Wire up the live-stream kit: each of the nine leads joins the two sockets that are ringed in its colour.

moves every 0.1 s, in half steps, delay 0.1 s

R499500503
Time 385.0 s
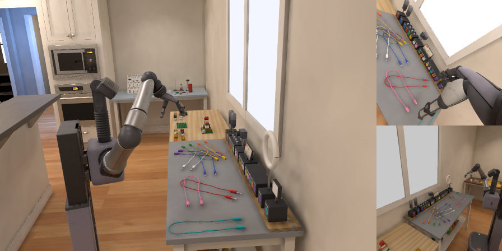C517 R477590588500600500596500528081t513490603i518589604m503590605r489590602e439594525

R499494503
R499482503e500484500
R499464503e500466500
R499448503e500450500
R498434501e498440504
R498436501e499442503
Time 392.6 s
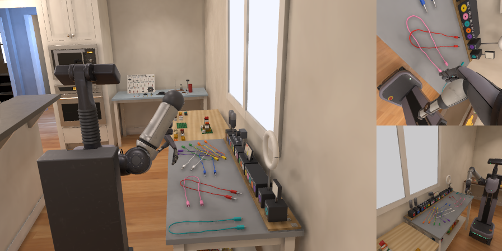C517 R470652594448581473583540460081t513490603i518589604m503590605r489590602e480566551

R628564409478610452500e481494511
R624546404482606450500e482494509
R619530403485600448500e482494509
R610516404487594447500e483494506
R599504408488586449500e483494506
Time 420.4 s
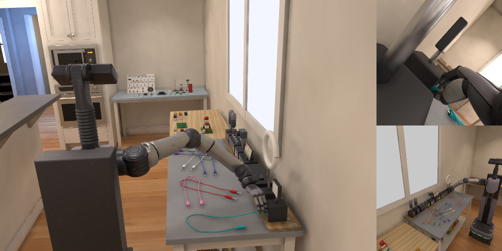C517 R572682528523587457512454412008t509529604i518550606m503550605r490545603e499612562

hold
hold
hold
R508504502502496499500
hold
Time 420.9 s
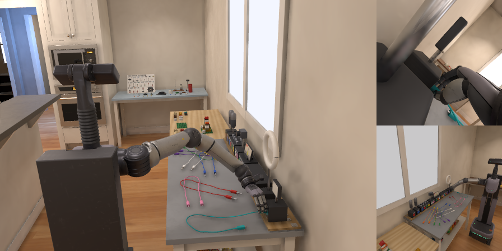C517 R572682527523587457513453412008t510529604i519550606m503549605r490545603e498611563

R504504502501496497500
R497502499501496497500
R493502500
R493502500
R495502499t504528487i497481492r500496498
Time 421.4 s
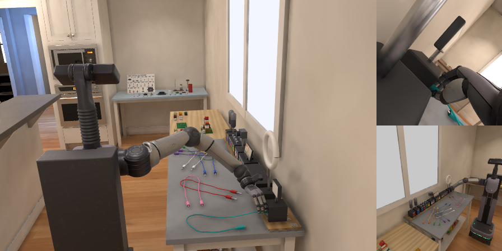C517 R571682527524587458514453413008t512529604i519550606m503549605r490545602e497609564

hold
hold
hold
Rt504526488i503482493m501492497r500498499
Rt503515494i503490496m501498498r500503500
Rt502500499i503501499m501504500r500508500
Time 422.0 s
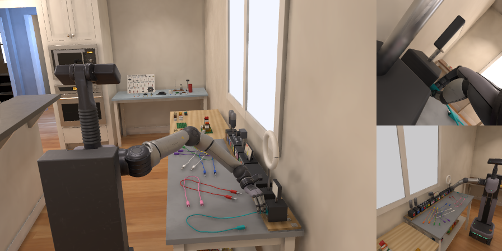C517 R571682528525587458514454413008t512529604i514550606m503549605r489544602e496609565

Rt501494500i503506499m500507500r499512501
R496498498t500493501r500509500
R494494501t500493501i501504500
R484484505t500497500
R469474511i500500501r500501500
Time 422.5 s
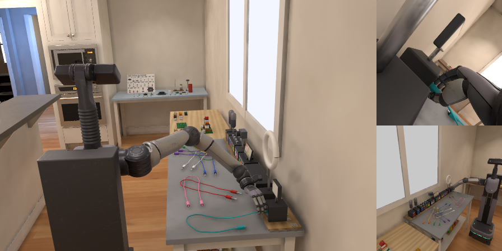C517 R571682527525587458514454413022t513522605i518556605m503556605r489556602e496608565

R445462517t500501500
R422456519i500499500
R403462514e436438536
R396474506
R404488499
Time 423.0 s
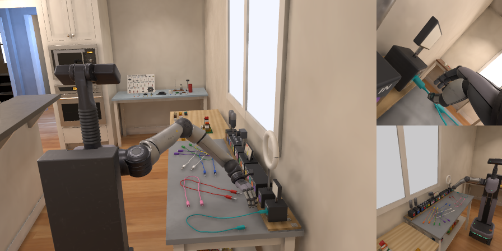C517 R557675531525587458514454412021t513522605i518556605m503556605r489556602e484597572

R418494496
R447498497
hold
R490500499
hold
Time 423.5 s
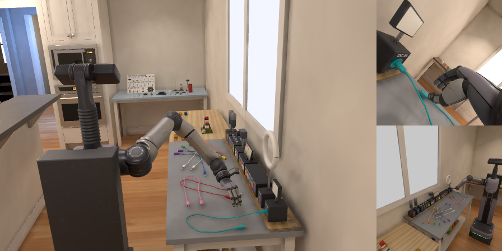C517 R544675530525587458514454412021t513522605i518556605m503556605r489556602e477594575

hold
hold
B502500500
B507501500
B516501500
B525501500
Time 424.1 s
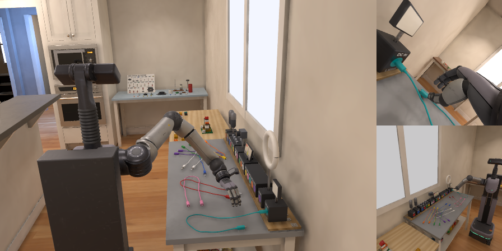C517 R544675531525587458514454412021t513522605i518556605m503556605r489556602e477594578

R499498505500500500500 B534501500
B541501500
B548501500
B553501500
B559502500
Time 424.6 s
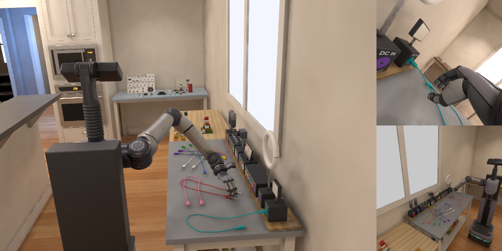C517 R543675553524588458514454412021t513522605i518556605m503556605r489556602e475594601

R497498502 B564502500
B567502499
B569502499
B571502500
B572502500
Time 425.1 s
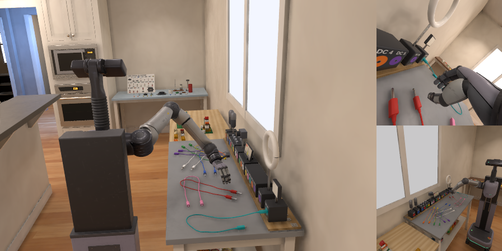C517 R540675584524587458514454412021t513522605i518556605m503556605r489556602e473594629

B572502500
B570502500
B567502500
B563502500
B558502500
